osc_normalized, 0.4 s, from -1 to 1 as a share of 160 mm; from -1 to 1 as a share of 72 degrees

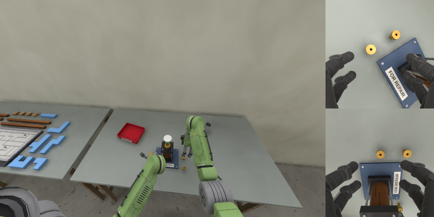R 556 -104 137, 1 7 -100, -100 1 -1, 67, tips 19 -42 147, 18 41 147, -18 42 147, -18 -42 147. L 463 111 91, 43 19 -88, 81 -52 28, 84, tips 18 50 147, 18 -50 147, -18 -49 147, -18 50 147. Base. Camera 117 8 847, 76 7 -64, 10 -100 0

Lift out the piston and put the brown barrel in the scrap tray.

[0.008, 0.111, 0.371, -0.037, -0.001, -0.002, -0.08, 0.000, 0.000, 0.000, 0.000, 0.000, 0.000, 0.000, 0.000, 0.000, 0.000, 0.000, 0.000, 0.007, -0.213, 0.066, 0.206, -0.221, -0.245, -0.33, 0.000, 0.000, 0.000, 0.000, 0.000, 0.000, 0.000, 0.000, 0.000, 0.000, 0.000, 0.000, 0.000, 0.000, 0.000]
